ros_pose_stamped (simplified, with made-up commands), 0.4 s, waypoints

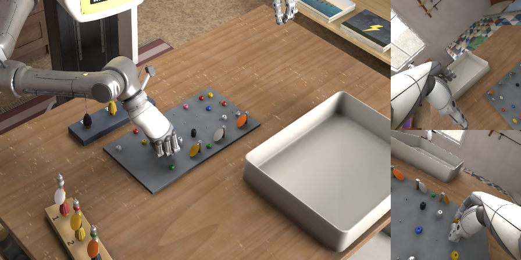R 717 -179 22, 0 18 -98, 99 13 2, 2, tips 18 38 122, 19 64 124, 7 47 76, -10 44 68. L 678 135 323, 0 0 -100, -100 0 0, 104, tips 9 10 133, 25 -112 135, 6 -113 135, -11 -113 131. Camera 1686 -809 1203, -58 43 -69, 56 83 5
right_pose: {position: {x: 0.7169, y: -0.1788, z: 0.0223}, orientation: {x: -0.654, y: -0.751, z: -0.068, w: 0.059}}
right_gripper: {position: 0.0016}
right_thumb: {thumb_x: 0.0176, thumb_y: 0.0379, thumb_z: 0.1222}
right_index: {index_x: 0.0187, index_y: 0.0639, index_z: 0.1236}
right_middle: {middle_x: 0.0072, middle_y: 0.0475, middle_z: 0.0763}
right_ring: {ring_x: -0.0104, ring_y: 0.0436, ring_z: 0.0680}
left_pose: {position: {x: 0.6781, y: 0.1351, z: 0.3226}, orientation: {x: 0.707, y: -0.707, z: -0.001, w: 0.000}}
left_gripper: {position: 0.1037}
left_thumb: {thumb_x: 0.0088, thumb_y: 0.0100, thumb_z: 0.1331}
left_index: {index_x: 0.0249, index_y: -0.1125, index_z: 0.1348}
left_middle: {middle_x: 0.0065, middle_y: -0.1126, middle_z: 0.1353}
left_ring: {ring_x: -0.0113, ring_y: -0.1132, ring_z: 0.1313}

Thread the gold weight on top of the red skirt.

right_pose: {position: {x: 0.6753, y: -0.1718, z: 0.0855}, orientation: {x: -0.654, y: -0.751, z: -0.068, w: 0.059}}
right_gripper: {position: 0.0001}
right_thumb: {thumb_x: 0.0185, thumb_y: 0.0424, thumb_z: 0.1213}
right_index: {index_x: 0.0196, index_y: 0.0592, index_z: 0.1220}
right_middle: {middle_x: 0.0072, middle_y: 0.0475, middle_z: 0.0733}
right_ring: {ring_x: -0.0104, ring_y: 0.0436, ring_z: 0.0646}
left_pose: {position: {x: 0.6779, y: 0.1358, z: 0.3226}, orientation: {x: 0.707, y: -0.707, z: -0.001, w: 0.000}}
